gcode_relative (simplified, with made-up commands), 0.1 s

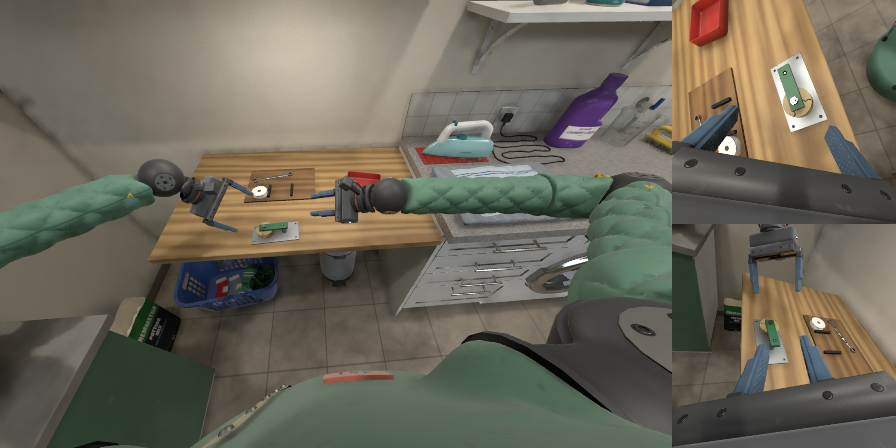R 586 -67 173, 45 81 -39, 83 -21 52, 40. L 663 156 124, 10 -61 -79, -69 53 -50, 110. Base. Camera 137 -18 624, 63 -15 -77, -23 -97 0

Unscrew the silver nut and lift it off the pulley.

T2 G91 G1 X-1.1 Y-2.2 Z-0.6 A1.7 B-1.2 C-2.6 S110.0
